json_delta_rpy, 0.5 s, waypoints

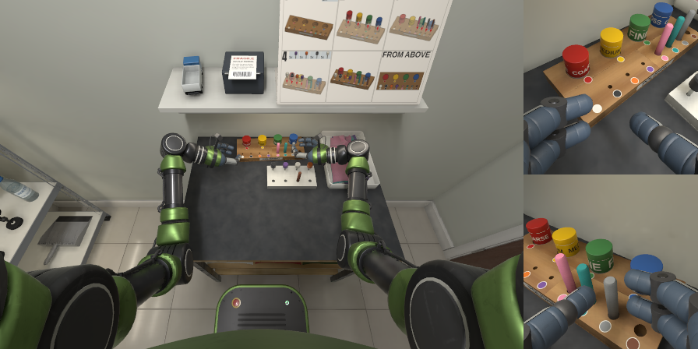R 689 -152 93, 71 58 -41, 64 -77 2, 23, tips 0 -21 146, 12 19 146, -12 19 146. L 629 109 116, 59 -53 -62, -67 -74 0, 29, tips 0 24 145, 12 -22 147, -12 -23 147. Base. Head 0 57. Camera 104 0 787, 54 0 -84, 0 -100 0

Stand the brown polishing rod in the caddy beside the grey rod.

{"right": {"position": {"x": -61.5, "y": -7.5, "z": 23.6}, "rotation": {"roll": 1.4, "pitch": 0.3, "yaw": -6.1}, "grip": 0.20, "thumb": {"thumb_x": 0.0, "thumb_y": -1.0, "thumb_z": -1.0}, "index": {"index_x": 0.0, "index_y": 1.9, "index_z": 0.0}, "middle": {"middle_x": 0.0, "middle_y": 1.9, "middle_z": 0.0}}, "left": {"position": {"x": -0.2, "y": 0.0, "z": 0.1}, "thumb": {"thumb_x": 0.0, "thumb_y": 0.3, "thumb_z": 0.1}, "index": {"index_x": 0.0, "index_y": -0.3, "index_z": 0.1}, "middle": {"middle_x": 0.0, "middle_y": 0.1, "middle_z": 0.1}}, "base": {"forward": -0.1, "left": 0.1, "turn_left": 0.0}}
